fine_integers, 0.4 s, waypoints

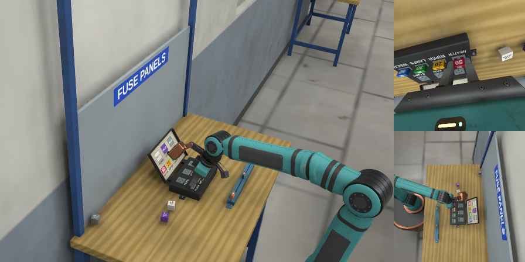R 467 -321 925, 32 -14 -94, 42 91 0, 26. Camera 617 1121 2108, -8 -83 -55, -100 4 9
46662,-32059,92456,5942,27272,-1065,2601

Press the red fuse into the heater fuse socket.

46735,-32077,91140,5919,27396,-1002,1
